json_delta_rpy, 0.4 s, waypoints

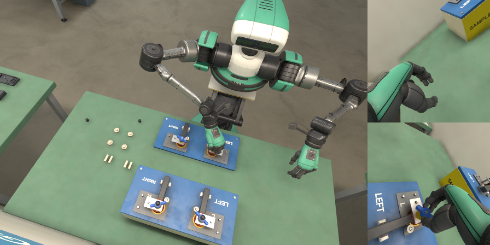R 474 -32 88, 1 1 -100, 71 71 2, 16, tips 15 29 125, 24 61 125, 6 58 125, -10 43 56, -22 42 51. L 500 302 152, 1 -1 -100, -100 0 -1, 32, tips 15 -23 124, 24 -70 126, 6 -70 126, -10 -40 66, -21 -39 60. Base. Camera 947 -126 990, -52 -8 -85, -27 96 8

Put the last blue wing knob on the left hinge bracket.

{"right": {"position": {"x": 0.0, "y": 0.0, "z": -8.0}, "rotation": {"roll": 0.0, "pitch": 0.0, "yaw": -1.0}, "grip": 0.02, "thumb": {"thumb_x": -0.6, "thumb_y": 9.8, "thumb_z": -2.2}, "index": {"index_x": -0.9, "index_y": -3.6, "index_z": -0.9}, "middle": {"middle_x": -0.1, "middle_y": -5.7, "middle_z": -2.6}, "ring": {"ring_x": -0.2, "ring_y": 0.3, "ring_z": 0.0}, "little": {"little_x": 0.4, "little_y": 0.0, "little_z": -0.1}}, "left": {"position": {"x": 0.2, "y": -0.8, "z": 0.2}, "thumb": {"thumb_x": 0.1, "thumb_y": 0.8, "thumb_z": 0.1}, "index": {"index_x": 0.0, "index_y": 0.6, "index_z": 0.0}, "middle": {"middle_x": 0.0, "middle_y": 0.7, "middle_z": -0.1}, "ring": {"ring_x": 0.2, "ring_y": 0.1, "ring_z": -0.4}, "little": {"little_x": 0.2, "little_y": 0.0, "little_z": 0.0}}, "base": {"forward": 0.0, "left": 0.5, "turn_left": 0.0}}
